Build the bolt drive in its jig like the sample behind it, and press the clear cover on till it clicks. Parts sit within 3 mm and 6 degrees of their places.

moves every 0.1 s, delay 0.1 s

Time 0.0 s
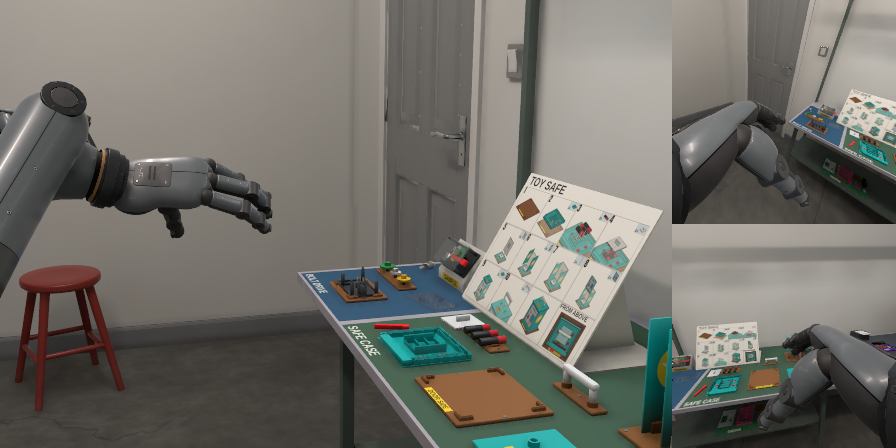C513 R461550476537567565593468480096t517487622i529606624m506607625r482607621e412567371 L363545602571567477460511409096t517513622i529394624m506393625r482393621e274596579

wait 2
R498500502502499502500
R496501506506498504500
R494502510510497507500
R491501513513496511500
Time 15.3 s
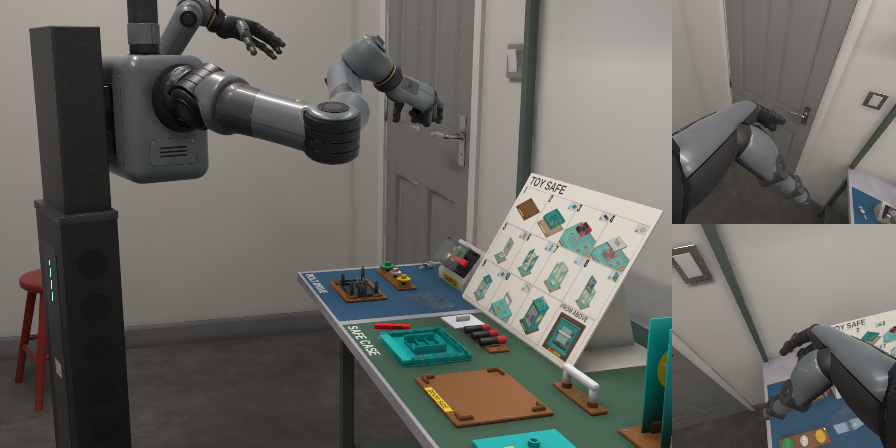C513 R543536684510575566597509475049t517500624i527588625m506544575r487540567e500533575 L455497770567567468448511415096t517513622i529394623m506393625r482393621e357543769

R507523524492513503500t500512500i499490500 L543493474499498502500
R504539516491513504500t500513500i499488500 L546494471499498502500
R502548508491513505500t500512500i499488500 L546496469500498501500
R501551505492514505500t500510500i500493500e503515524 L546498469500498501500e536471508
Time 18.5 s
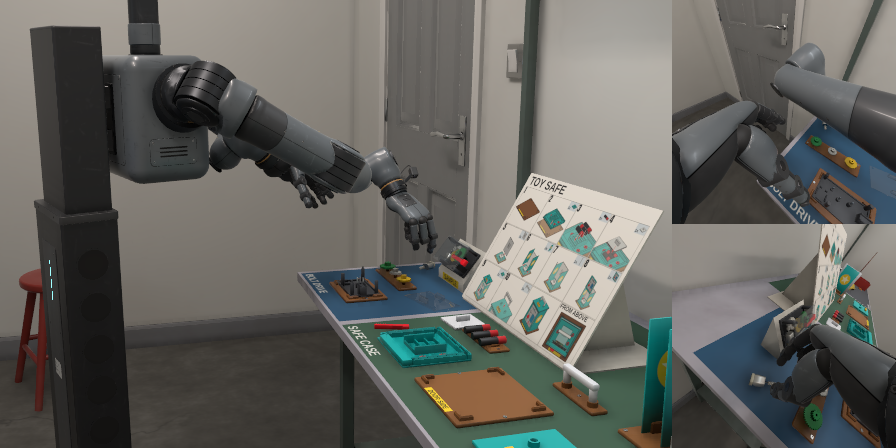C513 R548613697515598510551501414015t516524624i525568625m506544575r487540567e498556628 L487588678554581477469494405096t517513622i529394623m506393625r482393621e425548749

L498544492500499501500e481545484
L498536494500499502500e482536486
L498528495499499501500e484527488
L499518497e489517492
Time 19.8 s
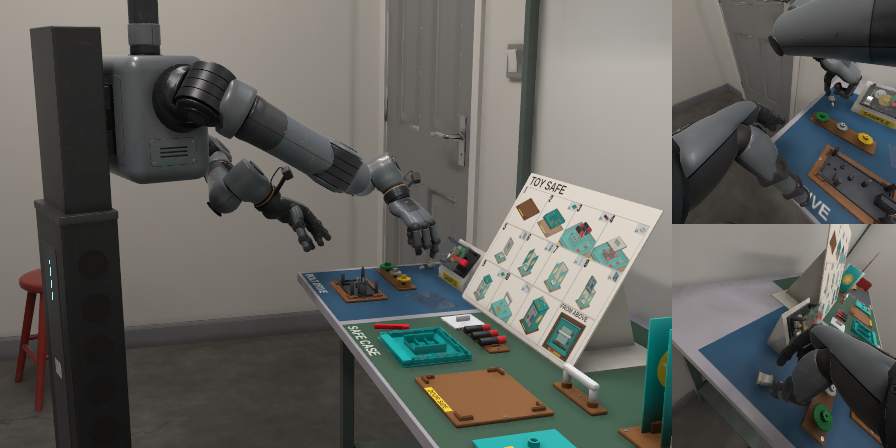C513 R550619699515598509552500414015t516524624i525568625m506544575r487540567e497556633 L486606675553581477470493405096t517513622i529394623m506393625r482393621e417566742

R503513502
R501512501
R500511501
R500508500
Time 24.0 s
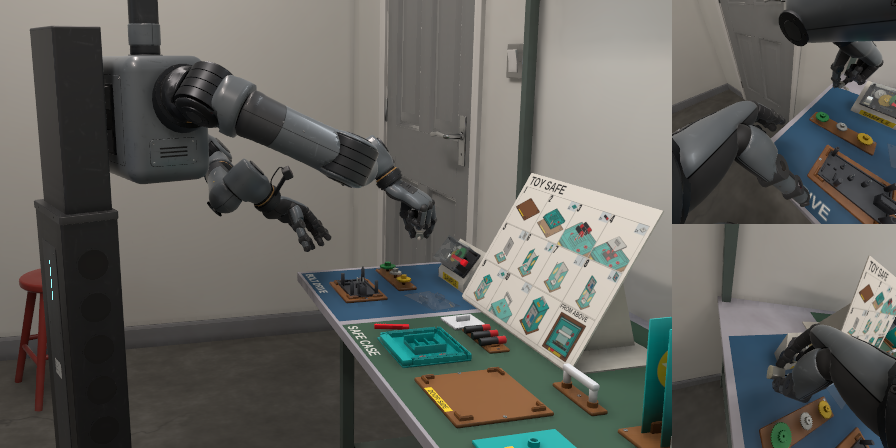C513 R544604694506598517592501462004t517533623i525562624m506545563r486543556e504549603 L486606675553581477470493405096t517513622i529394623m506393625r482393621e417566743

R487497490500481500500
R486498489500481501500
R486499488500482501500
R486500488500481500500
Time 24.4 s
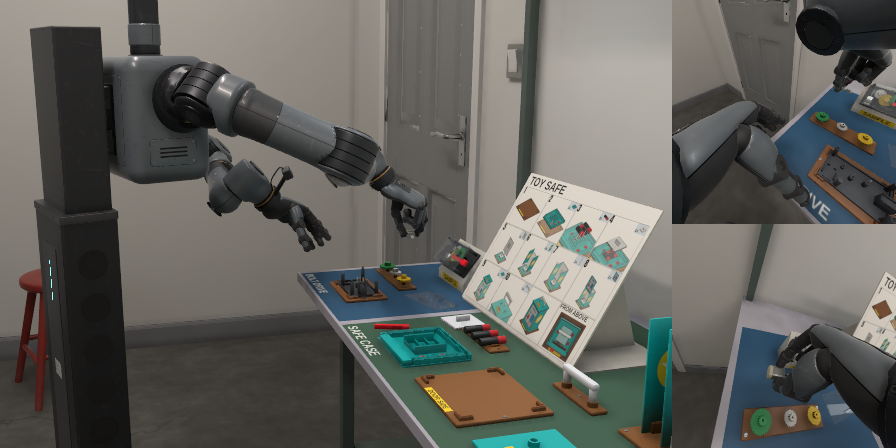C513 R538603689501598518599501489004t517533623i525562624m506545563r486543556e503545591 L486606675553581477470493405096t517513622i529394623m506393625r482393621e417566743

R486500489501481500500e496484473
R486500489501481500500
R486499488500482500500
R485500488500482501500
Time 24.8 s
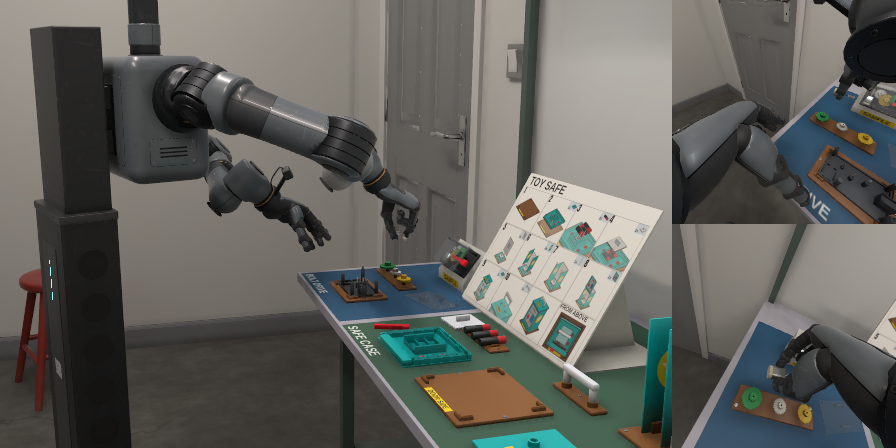C513 R532603684496598518598501517004t517533623i525562624m506545563r486543556e501539579 L486606675553581477470493405096t517513622i529394623m506393625r482393621e417566743

R485499489500481501500
R486500489500481500500
R486500488500481500500
R486500488500482500500
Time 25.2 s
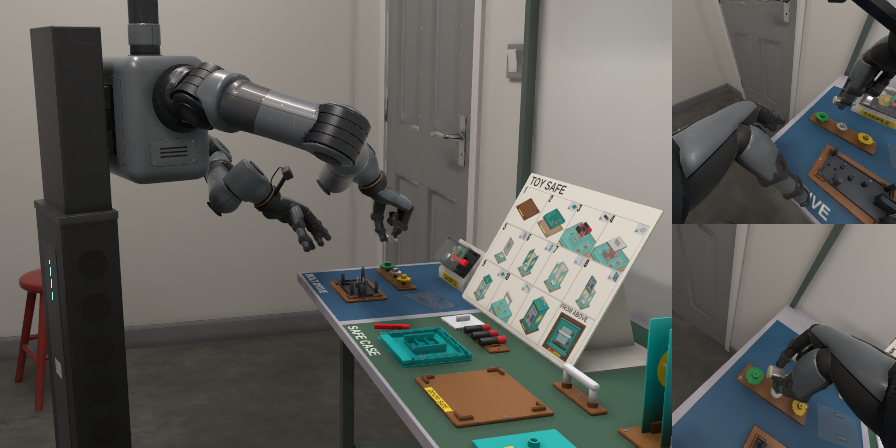C513 R525603679491598516590501544004t517533623i525562624m506545563r486543556e497532570 L486606675553581477470493405096t517513622i529394623m506393625r482393621e417566743

R486500489500482501500
R485500489500481501500
R485500489500481500500
R486500489500481500500
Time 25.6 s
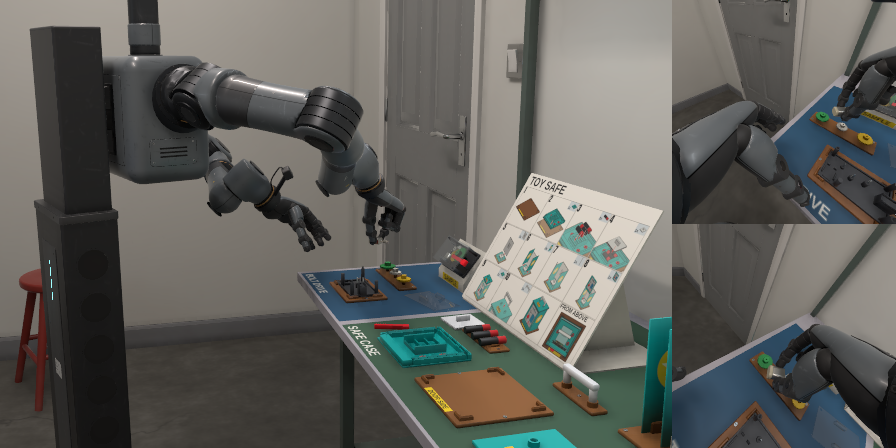C513 R519603674487598513574501567004t517533623i525562624m506545563r486543556e494525565 L486606675553581477470493405096t517513622i529394623m506393625r482393621e417566743

R486500488500482501500
R486499489501482501500
R485500490500481500500
R486502490500481500500
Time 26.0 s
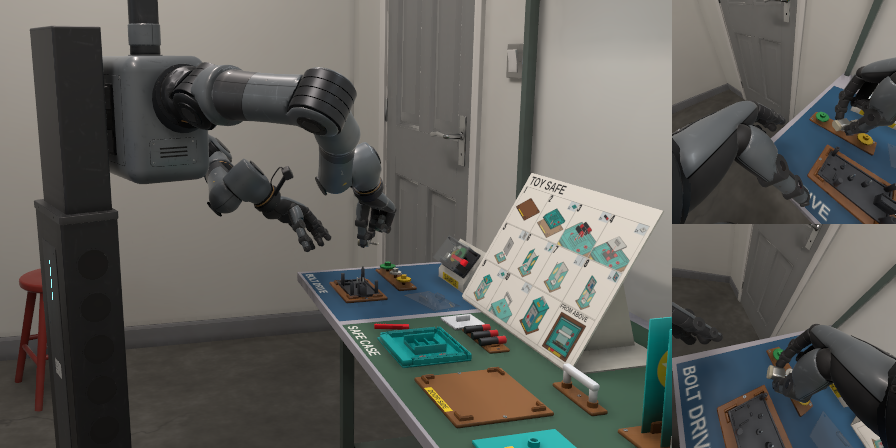C513 R512603669484598510553500585004t517533623i525562624m506545563r486543556e491518562 L486606675553581477470493405096t517513622i529394623m506393625r482393621e417566743

R488505491500481500500
R490510492500481500500
R491514494500481500500e507492508
R493515495499482500500
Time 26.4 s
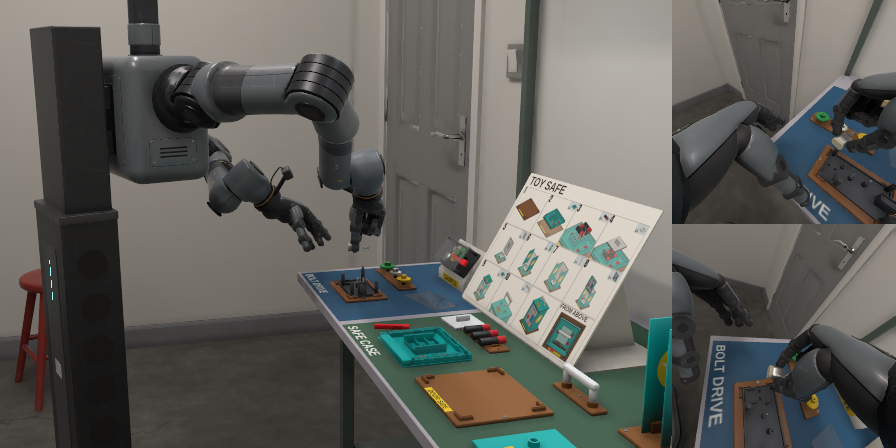C513 R507606665482598505527500596004t517533623i525562624m506545563r486543556e493514563 L486606675553581477470493405096t517513622i529394623m506393625r482393621e417566742

R494514496499483500500
R494514496499485500500
R495513497500489500500
R497514498500493500500
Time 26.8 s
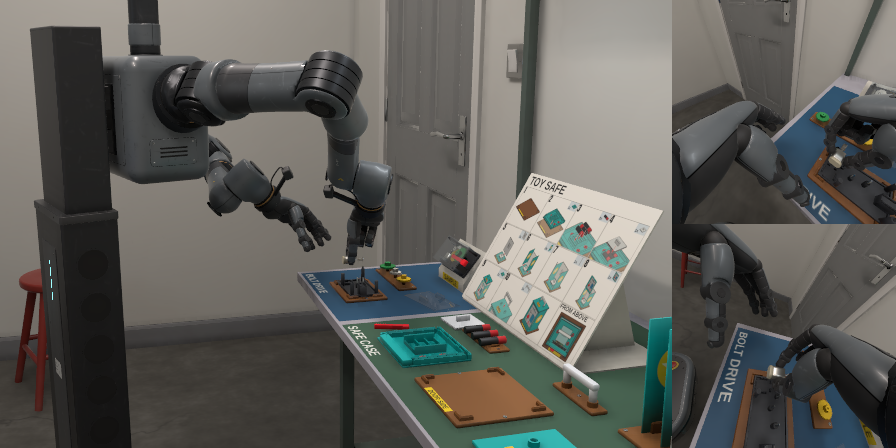C513 R505612663481598501504500600004t517533623i525562624m506545563r486543556e496515567 L486606675553581477470493405096t517513622i529394623m506393625r482393621e417566742

R498516499
R499512499
R500506500
R500501500
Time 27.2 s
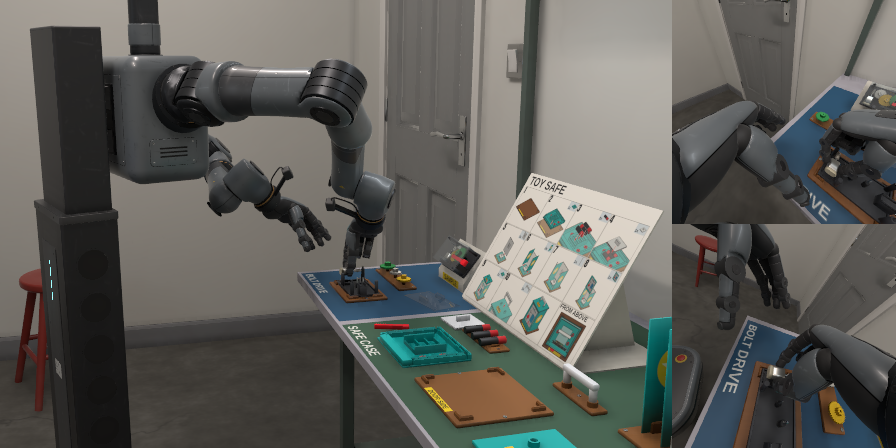C513 R504618662481598500500500600004t517533623i525562624m506545563r486543556e497517568 L486606675553581477470493405096t517513622i529394623m506393625r482393621e417566742

hold
hold
R500500500500501501500
R500502500499502502500
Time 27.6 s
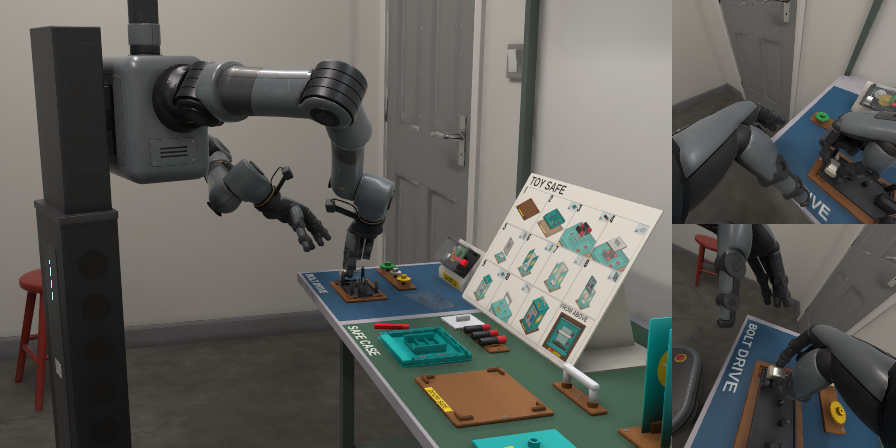C513 R504618662481598500500500600004t517533623i525562624m506545563r486543556e497518569 L486606675553581477470493405096t517513622i529394623m506393625r482393621e417566743

R500504500
R500505500
R500505500
R499505500
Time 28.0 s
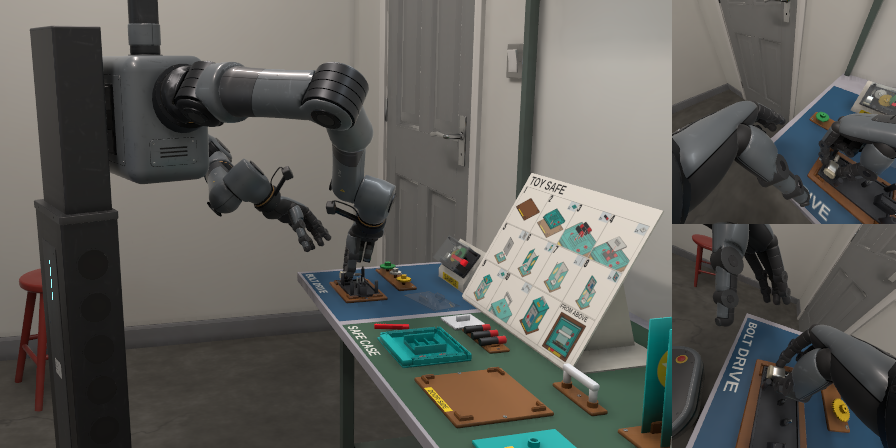C513 R504620662480598499501501600004t517533623i525562624m506545563r486543556e498519569 L486606675553581477470493405096t517513622i529394623m506393625r482393621e417566743

R499504500
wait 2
R500500500
Rt501504499i499496499
Rt500499500i500501500
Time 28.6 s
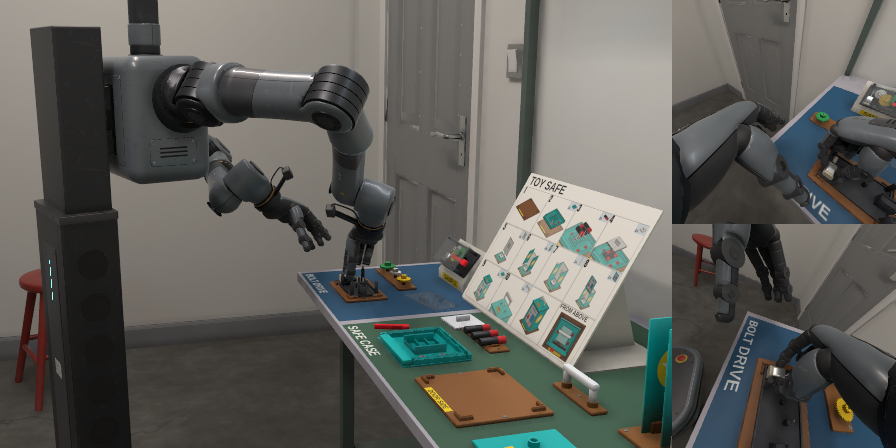C513 R504621662480598499501501600004t517532623i525562624m506545563r486543556e498519570 L486606675553581477470493405096t517513622i529394623m506393625r482393621e417566743

R500498500
R500495500t500499500i500501500
R500493500
R500492500
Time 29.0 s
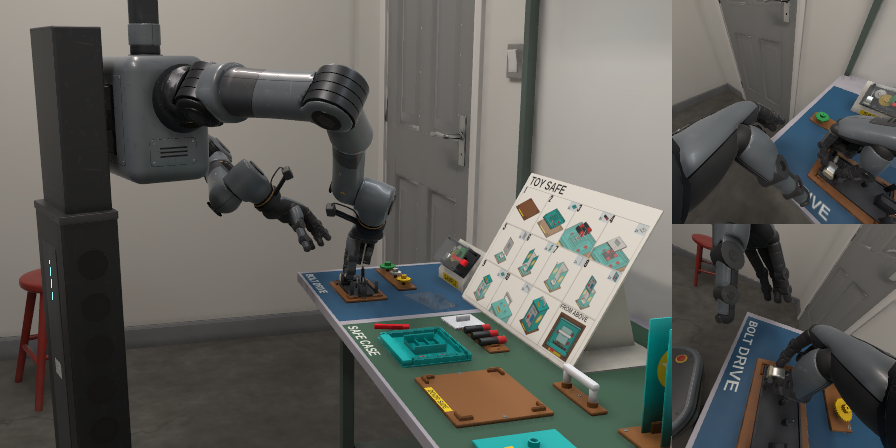C513 R504620662480598499501501600007t517531623i525564625m506545563r486543556e497519569 L486606675553581477470493405096t517513622i529394623m506393625r482393621e417566743

R500494500t500498500m500499504r500499504
Rm500498507r500499505
Rt500498500m500498508r500499505
Rm500500507r500499505
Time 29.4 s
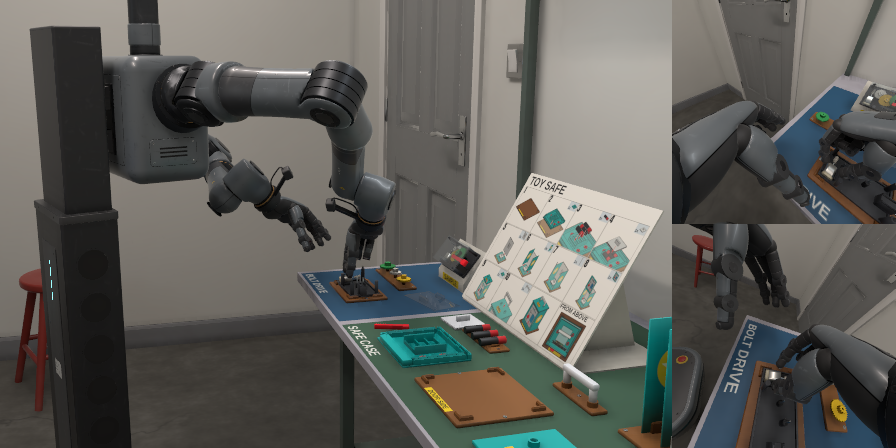C513 R504618662480598499501501600007t517529623i525564625m506543568r487542560e497518569 L486606675553581477470493405096t517513622i529394623m506393625r482393621e417566743

Rt500501500i500501500m500501506r500498506
Rt500505500i499496500
hold
Rt500504500
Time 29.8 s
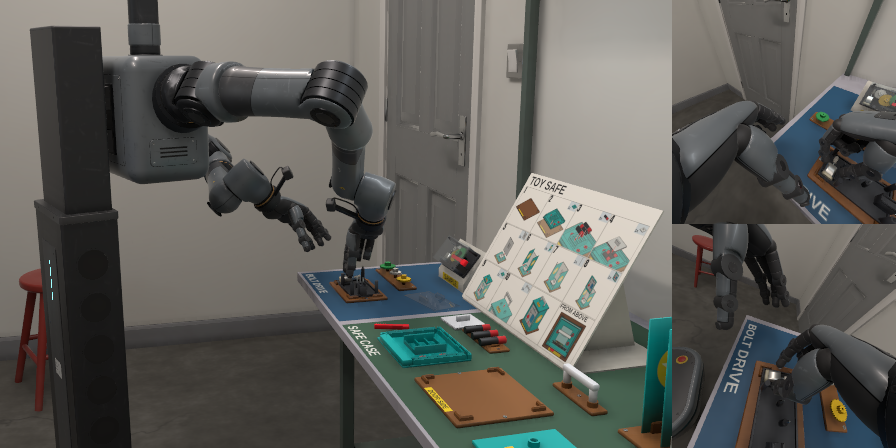C513 R504618662480598499501501600005t517531623i525563625m506544575r487540567e497518569 L486606675553581477470493405096t517513622i529394623m506393625r482393621e417566743

Rt500504500i499496500
Ri499496500
Rt500501500i500498500
Rt501510497i499491497m500500499r500500499
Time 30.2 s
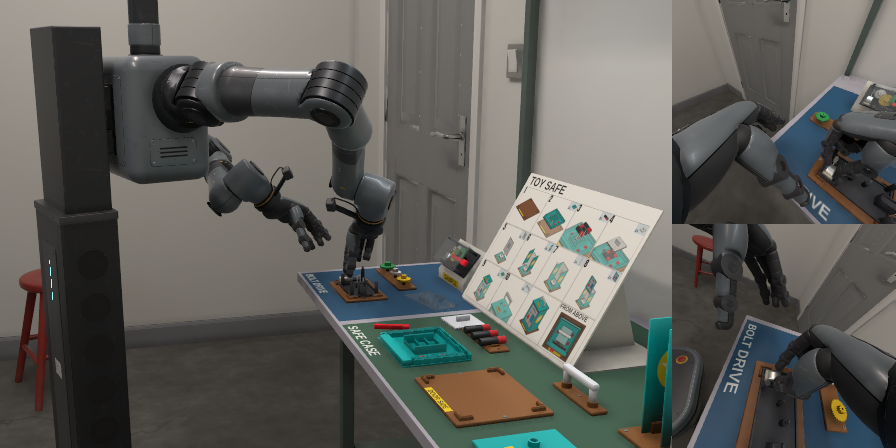C513 R504618662480598499501501600000t517536624i524558625m506544575r487540567e497518569 L486606675553581477470493405096t517513622i529394623m506393625r482393621e417566743

Rt500501500i500499500m500500499r500501500
R500501500t501508498i499493498r500500499
R499504501500500501500t502513495i499487494m500500497r500500497
R499505501t500497501i500502501m500500501r500500501
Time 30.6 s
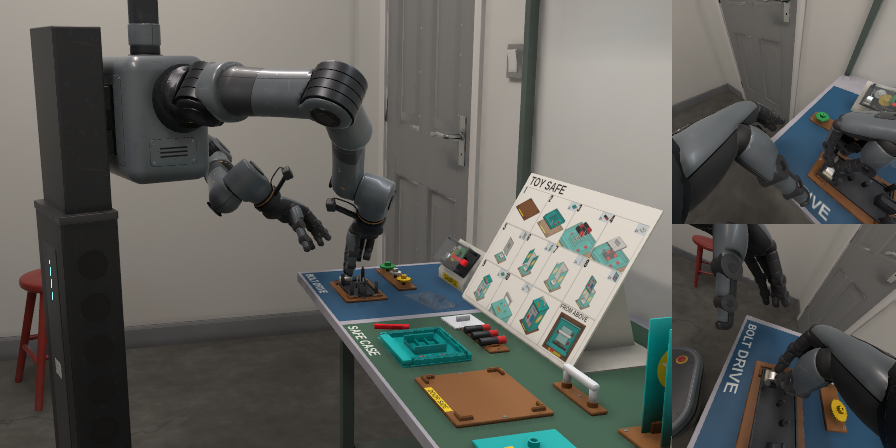C513 R504618662479598499501501600000t517541622i524553624m506544574r487540566e497518569 L486606675553581477470493405096t517513622i529394623m506393625r482393621e417566743

R500506501r500500501
R500507500
R499507500
R499509499500500500500
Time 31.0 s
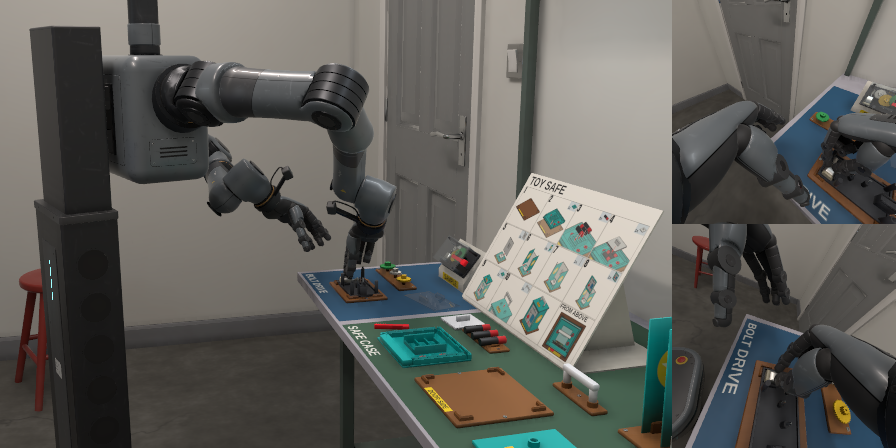C513 R504620663479598500501501600000t517539623i524555625m506544575r487540567e498519570 L486606675553581477470493405096t517513622i529394623m506393625r482393621e417566742

R499512499t499497501
R499513498t499496501
R498513498
hold
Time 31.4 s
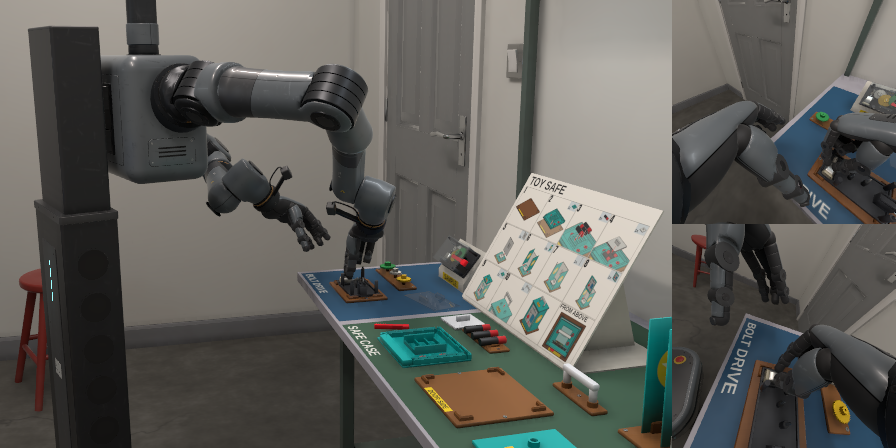C513 R504620663480598500501500600000t518539622i524556625m506544575r487540567e498519570 L485606675554581477470493405096t517513622i529394623m506393625r482393621e417566742

Ri500499499
Rt499501500i500495498m500500499r500500499
R498508498t499500500i500496499
R498502498t499496501i500503501
R499493499t499491501i501508501r500500501
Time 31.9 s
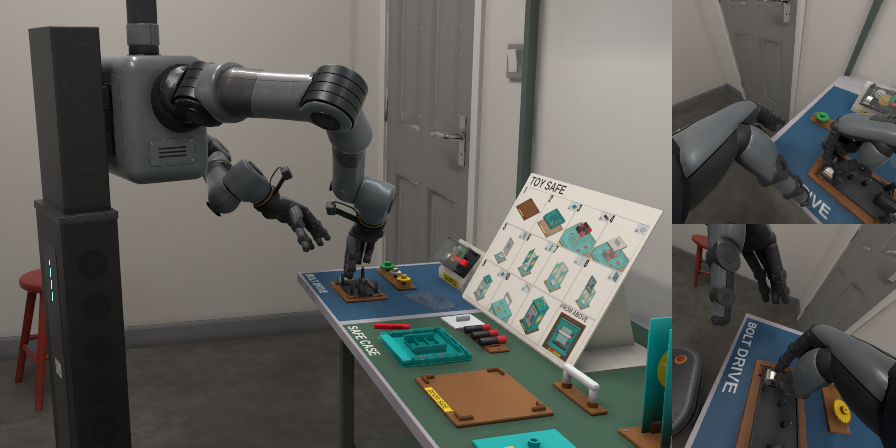C513 R504620663479598499501501600000t518539622i524554624m506544574r487540566e498519569 L486606675553581477470493405096t517513622i529394623m506393625r482393621e417566743

R499484500t499490502i501510501m500500501
R501478501501501500500
R504477500501503501500t500497500
R509483501501507502500i500501500
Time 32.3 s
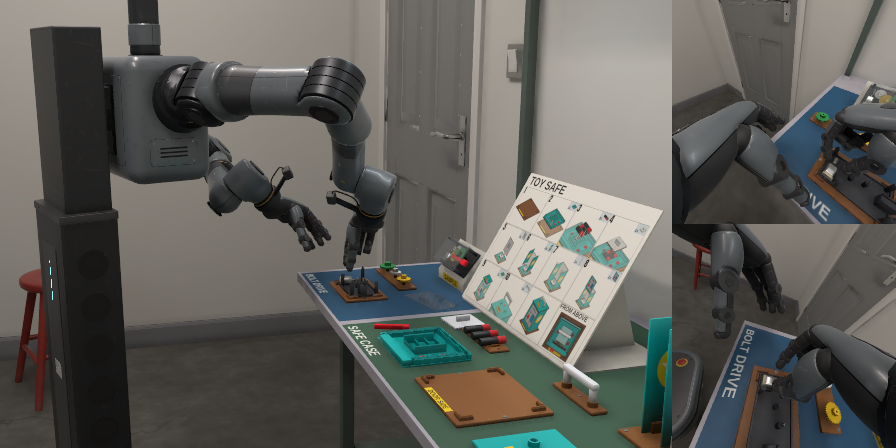C513 R504612663479598501503500600007t517530624i525563625m506544575r487540567e496515567 L486606675553581477471493405096t517513622i529394623m506393625r482393621e417566743

R514492502501512504500
R517499502501516506500e501499502
R520502502502517506500e501499501
R520503503502518505500e501502501
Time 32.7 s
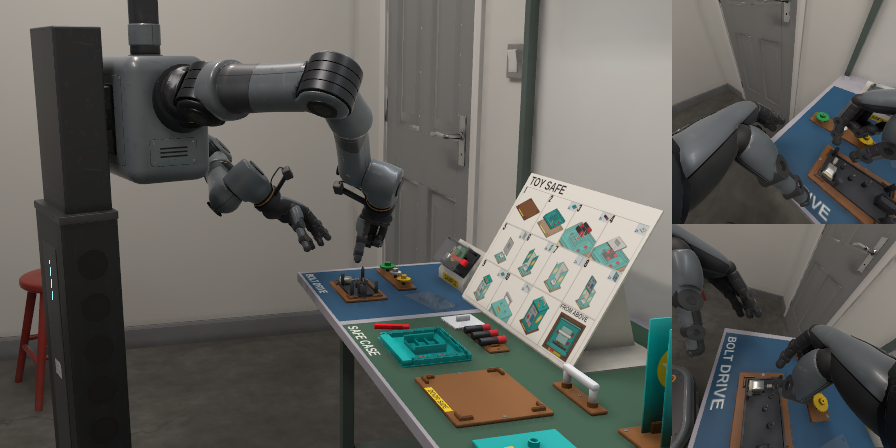C513 R511610664472596507524500597007t517530623i525563625m506544575r487540567e495514567 L486606675553581477470493405096t517513622i529394623m506393625r482393621e417566743

R520504502502518506500e502502502
R520504502502518506500e502503502
R521503502502518505500
R520504502502517505500
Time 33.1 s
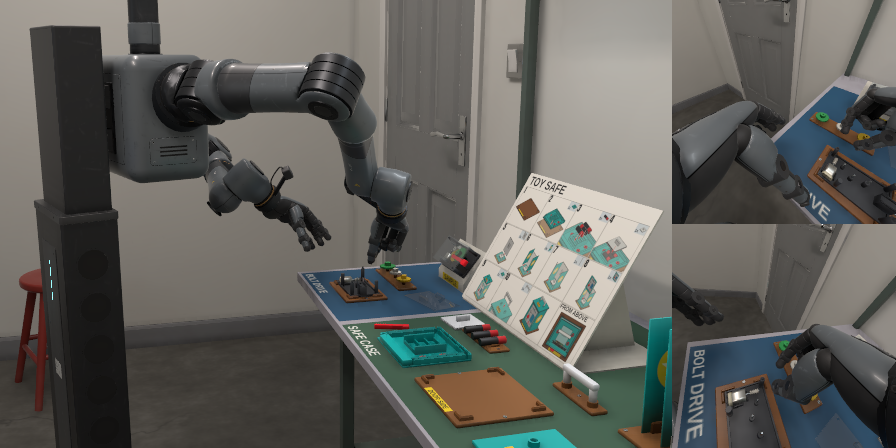C513 R520612665467593518549501587007t517530623i525563625m506544575r487540567e496515567 L486606675553581477470493405096t517513622i529394623m506393625r482393621e417566742

R520503502502518506500
R520503502502518506500
R520503502502518505500
R519503501502517505500
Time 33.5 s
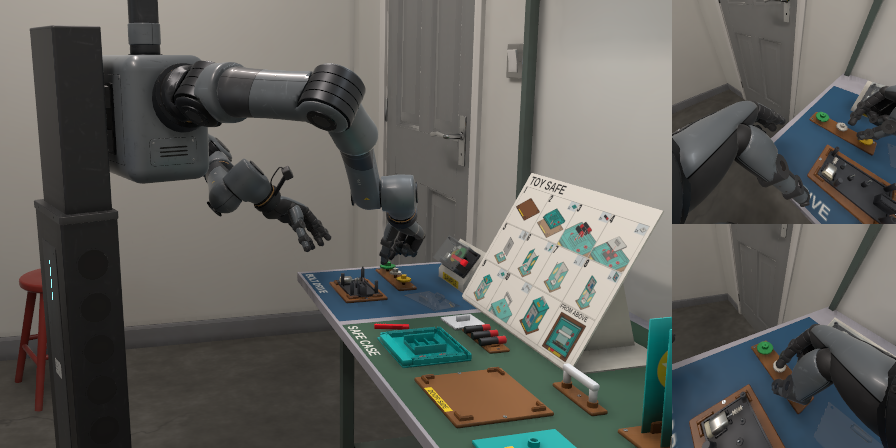C513 R529613667465589529570504571007t517530623i525563625m506544575r487540567e496521567 L486606675553581477470493405096t517513622i529394623m506393625r482393621e417566742

R516503501502515505500
R513502502502512504500
R511502501501509503500
R507501501500506501500
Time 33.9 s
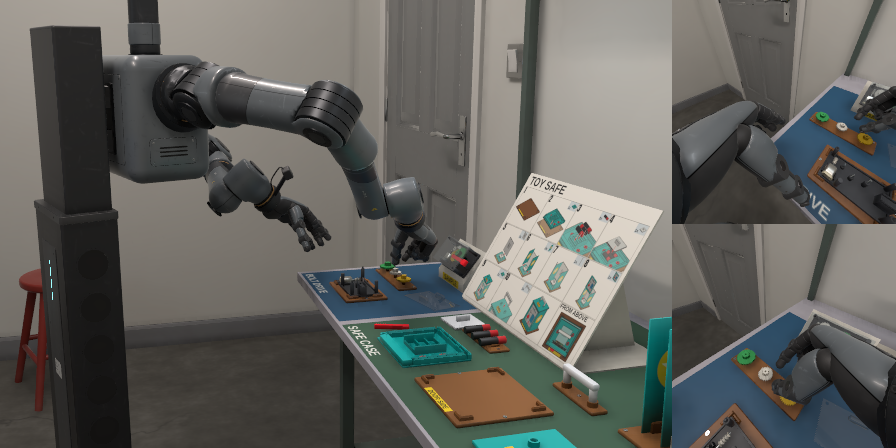C513 R534614668466586537582508557007t517530623i525563625m506544575r487540567e495526566 L486606675553581477470493405096t517513622i529394623m506393625r482393621e417566742

R503501500500503500500
R500500500
hold
hold
hold
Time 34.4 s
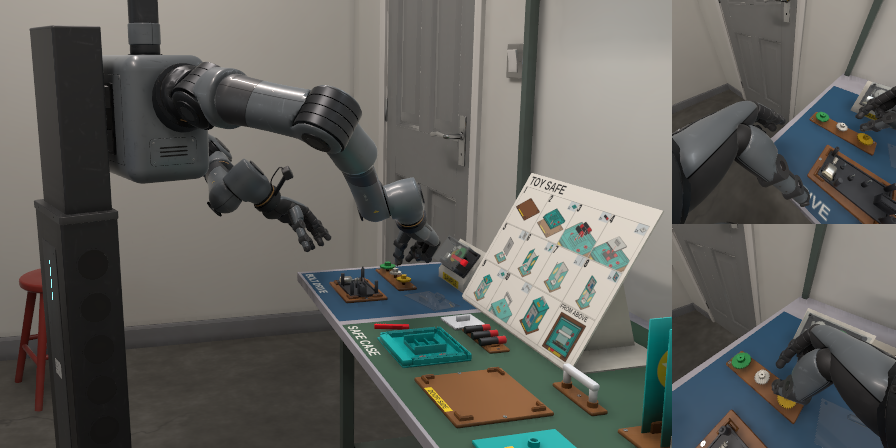C513 R535614668467586538583508555007t517530623i525563625m506544575r487540567e494528566 L486606675553581477470493405096t517513622i529394623m506393625r482393621e417566742

R496503506t500496500i500503500
R493506512t500491500i501508500
R492509514
R492511513
R494512509
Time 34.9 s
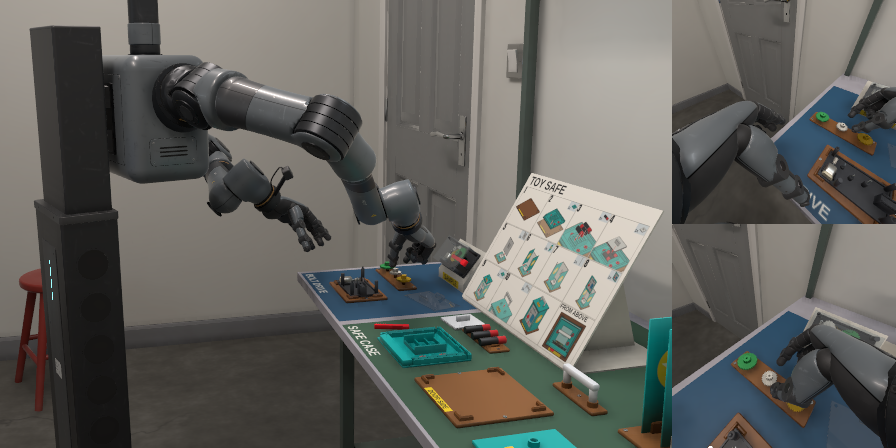C513 R533617673467586538583508555018t517522623i526570625m506544575r487540567e495534567 L486606675553581477470493405096t517513622i529394623m506393625r482393621e417566742

R497511504
R499511502
R499511501
R500507500
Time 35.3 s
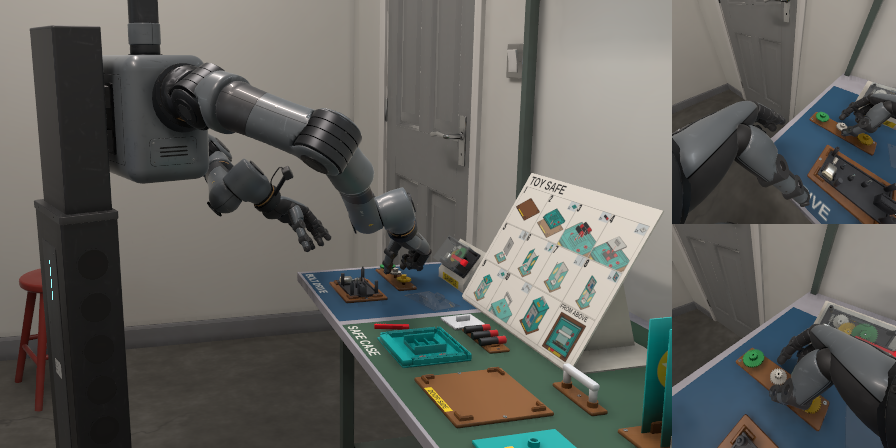C513 R531622675467586538583508555020t517521623i526571625m506544575r487540567e494539569 L486606675553581477470493405096t517513622i529394623m506393625r482393621e417566742

hold
hold
hold
Rt500505500i499495500
hold
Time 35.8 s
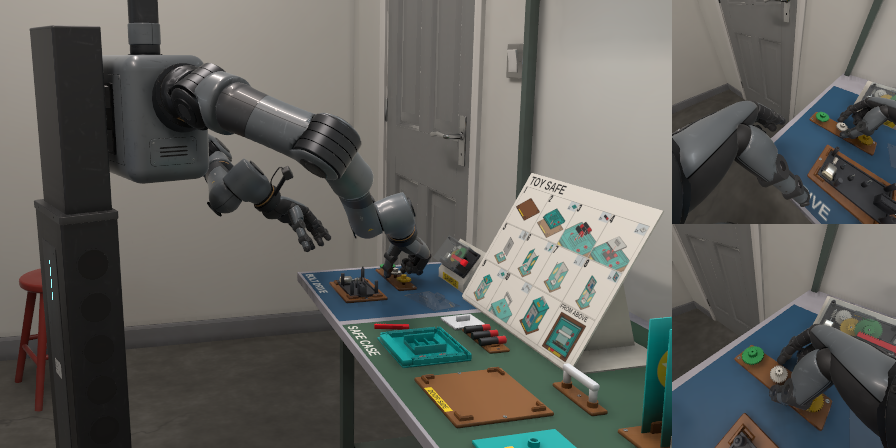C513 R531623675467586538583508555020t517521623i526571625m506544575r487540567e494539569 L486606675553581477470493405096t517513622i529394623m506393625r482393621e417566742

Ri499495500
Rt500504500i499494500
Rt500503500i499495500
Rt500503500i499494500
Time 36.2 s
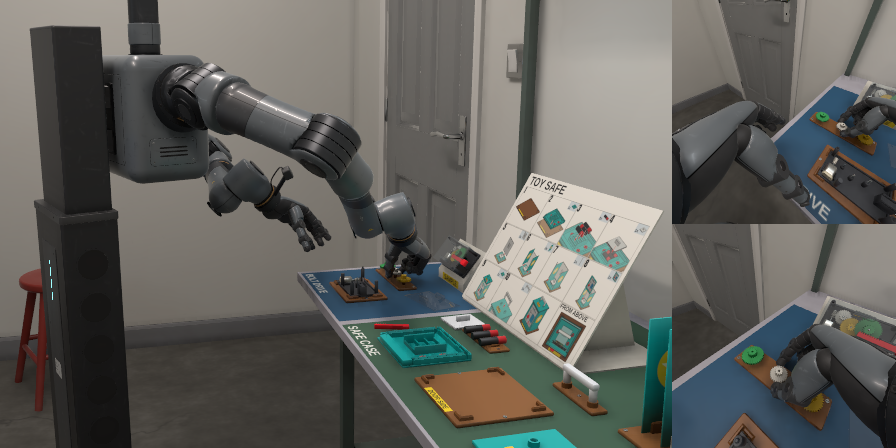C513 R531623675467586538583508555011t517526623i525565625m506544575r487540567e494539569 L486606675553581477470493405096t517513622i529394623m506393625r482393621e417566742

Rt501500500i500497499
Rt501504499i500494498m500500499r500500499
R499500500t501508498i499490496m500500497r500500497
Rt500510498i499489497
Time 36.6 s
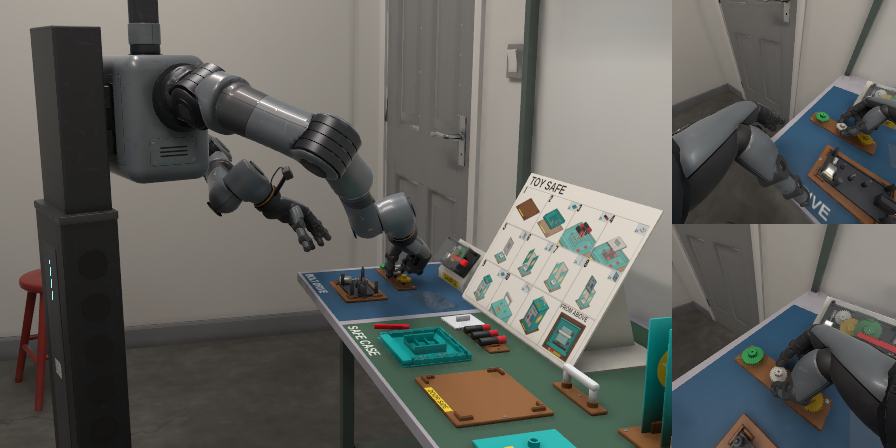C513 R531623675467586538583508555010t517527623i525563625m506544575r487540566e494539569 L486606675553581477470493405096t517513622i529394623m506393625r482393621e417566742

Ri499489497m500500497r500500497
Rm500500497r500500497
R500498500t502509498i499489496m500500497r500500497
R500496500m500500497r500500497
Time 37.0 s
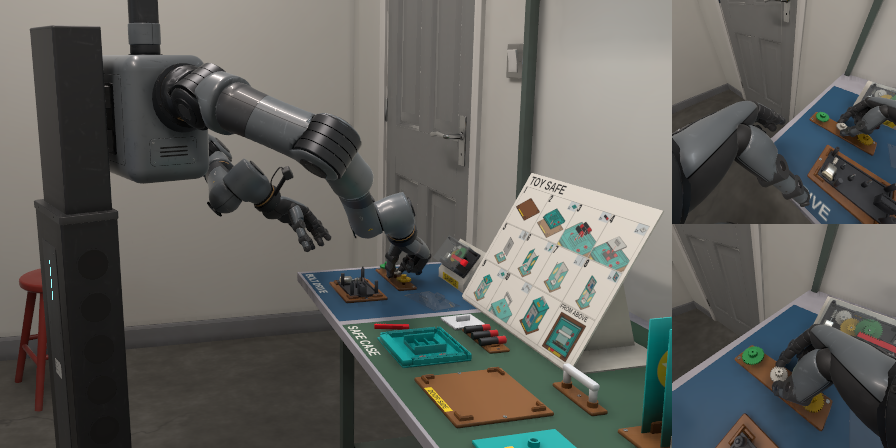C513 R531623675467586538583508555008t516528623i525563625m506544571r487540563e494539569 L486606675553581477470493405096t517513622i529394623m506393625r482393621e417566742

R500493500
R500490500t503509498m500500497r500500497
R500489500
R500488500
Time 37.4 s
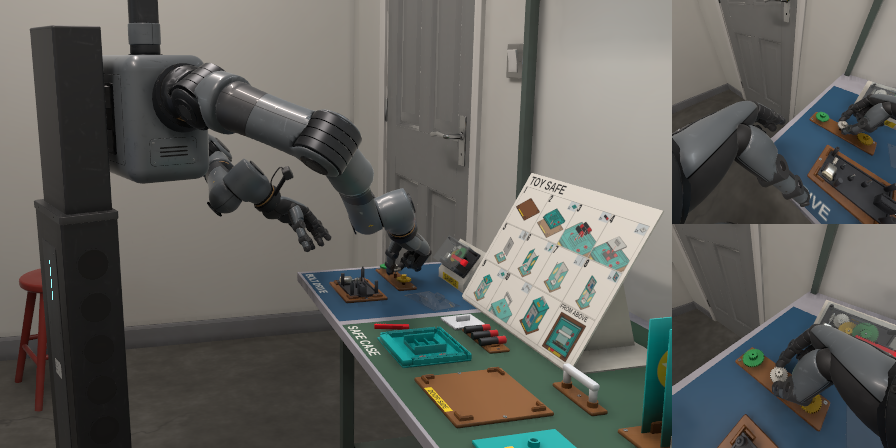C513 R531620675467586538583508555009t516528623i525562625m506544567r487540559e494536568 L486606675553581477470493405096t517513622i529394623m506393625r482393621e417566742

R500490500i499490497m500500497r500501499
hold
hold
Rm500501499r500501499
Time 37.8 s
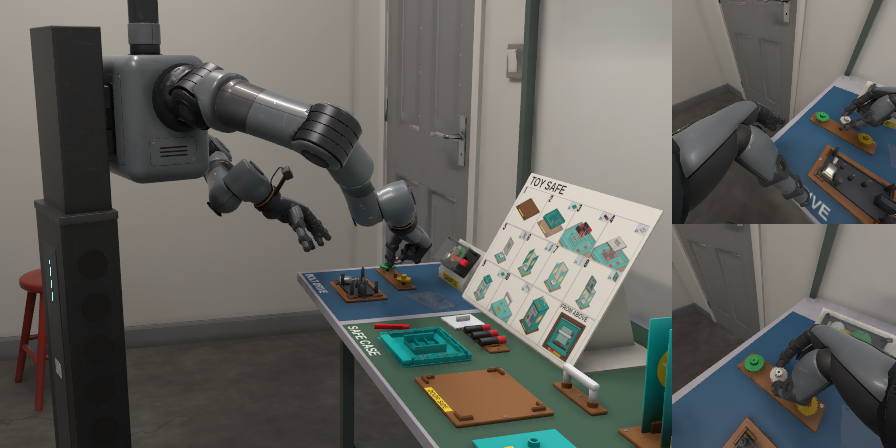C513 R531617675467586538583508555009t516528623i525562625m506544564r487541558e494535567 L486606675553581477470493405096t517513622i529394623m506393625r482393621e417566742

hold
R497497498500501500500
R492491495500503500500
R485486489500506501500
R478483483500510501500
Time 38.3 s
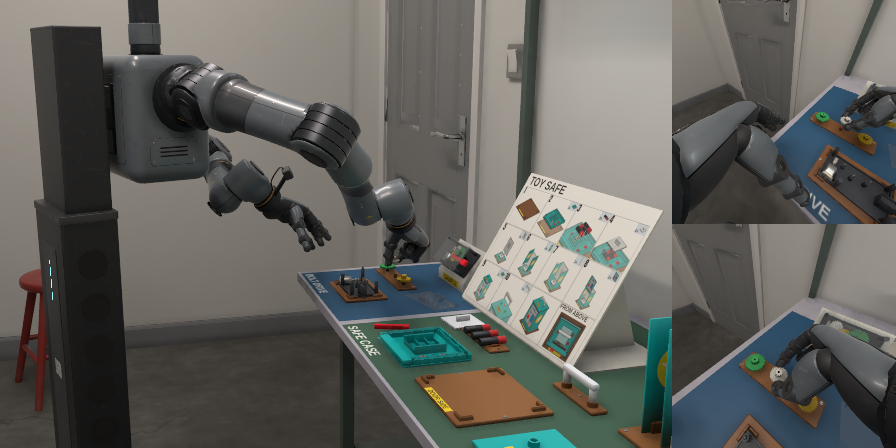C513 R529614673468586539585508552009t516528623i525562625m506545564r487542557e492533563 L486606675553581477470493405096t517513622i529394623m506393625r482393621e417566742

R471487477499512501500
R464496474500513501500
R465505475500513501500e475497477
R473513480500510501500
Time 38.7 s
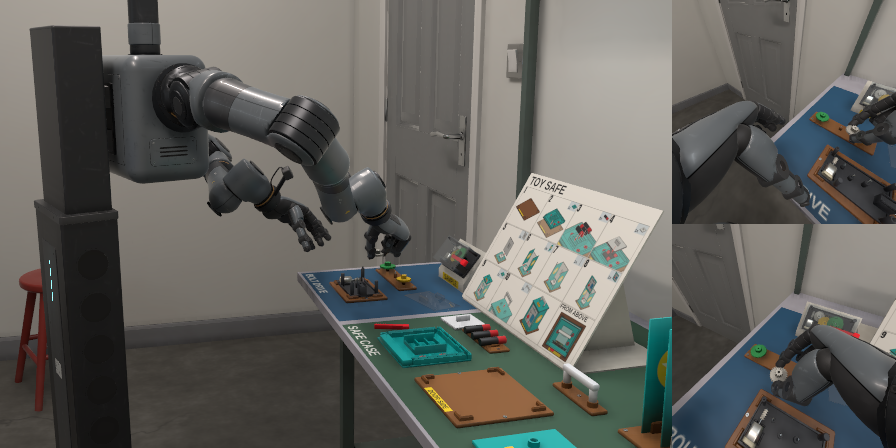C513 R516610663474586544593509536009t516528623i525562625m506545564r487542557e481531552 L486606675553581477470493405096t517513622i529394623m506393625r482393621e417566743

R483517488500506501500
R492519495500503501500
R498515498
hold
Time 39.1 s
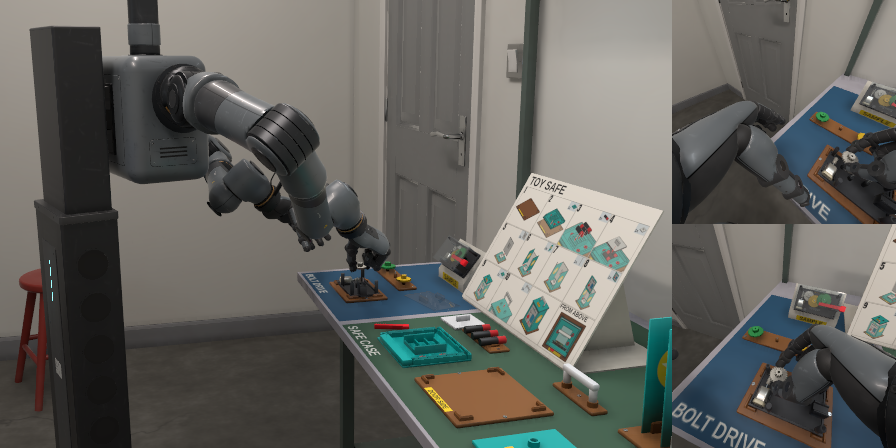C513 R511617659477586546596510528009t516528623i525562625m506545564r487542557e476536550 L486606675553581477470493405096t517513622i529394623m506393625r482393621e417566743

hold
hold
R500502501499500499500
R500505501
